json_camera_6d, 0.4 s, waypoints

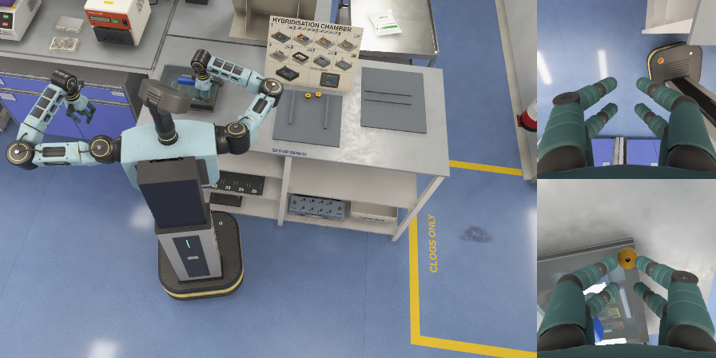R -275 -365 1979, -3 49 87, -31 83 -47, 18, tips 19 -17 131, 19 17 131, -19 17 131, -19 -17 131. L -752 -253 1829, -2 48 87, 99 13 -5, 21, tips 19 19 131, 19 -19 131, -19 -19 131, -19 18 131. Base. Camera 1660, 3 -48 -88
{"right": {"position": [-0.275, -0.365, 1.979], "rotation": [0.950, 0.284, -0.130, -0.311, 0.827, -0.468], "gripper": 0.018, "thumb": [0.019, -0.017, 0.131], "index": [0.019, 0.017, 0.131], "middle": [-0.019, 0.017, 0.131], "ring": [-0.019, -0.017, 0.131]}, "left": {"position": [-0.752, -0.253, 1.829], "rotation": [0.138, -0.865, 0.483, 0.990, 0.133, -0.046], "gripper": 0.021, "thumb": [0.019, 0.019, 0.131], "index": [0.019, -0.019, 0.131], "middle": [-0.019, -0.019, 0.131], "ring": [-0.019, 0.018, 0.131]}, "base": [0.000, 0.000, 0.000]}

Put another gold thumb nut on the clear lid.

{"right": {"position": [-0.127, -0.396, 1.979], "rotation": [0.950, 0.284, -0.130, -0.311, 0.827, -0.469], "gripper": 0.019, "thumb": [0.018, -0.018, 0.131], "index": [0.019, 0.018, 0.131], "middle": [-0.019, 0.017, 0.131], "ring": [-0.019, -0.017, 0.131]}, "left": {"position": [-0.752, -0.253, 1.829], "rotation": [0.138, -0.865, 0.482, 0.990, 0.133, -0.045], "gripper": 0.021, "thumb": [0.019, 0.019, 0.131], "index": [0.019, -0.019, 0.132], "middle": [-0.019, -0.019, 0.131], "ring": [-0.019, 0.019, 0.131]}, "base": [0.000, 0.000, 0.000]}
